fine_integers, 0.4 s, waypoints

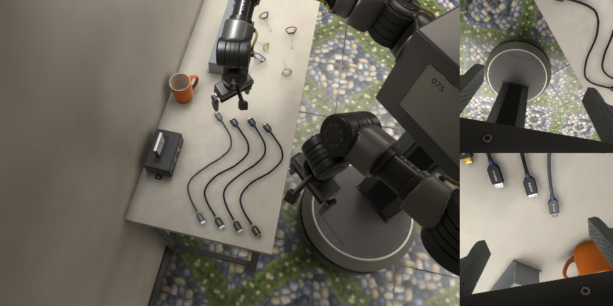R 422 -475 158, 0 -17 -98, 100 1 0, 110. L 454 -52 335, 0 0 -100, 0 -100 0, 110. Camera 746 110 1203, -19 -37 -91, -85 52 -3
42154,-47507,15812,21228,21395,-1881,11000,45442,-5163,33454,-31406,4,20,11000

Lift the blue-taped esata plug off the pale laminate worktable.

42178,-47538,13206,21170,21457,-1871,7800,45432,-5165,33475,-31405,1,14,11000
